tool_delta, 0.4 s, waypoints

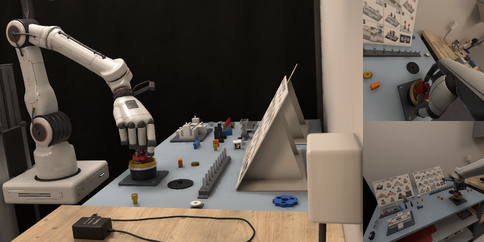R -147 349 1294, 1 100 -1, 41 -1 -91, 28, tips 23 32 155, 23 100 157, 9 64 89, -15 61 79, -31 60 72. Base. Camera 424, -2 19 98, 100 9 0

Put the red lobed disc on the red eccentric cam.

R500500508500500499485t501510497i502491497m500499501r500501500l501500500 B500500500
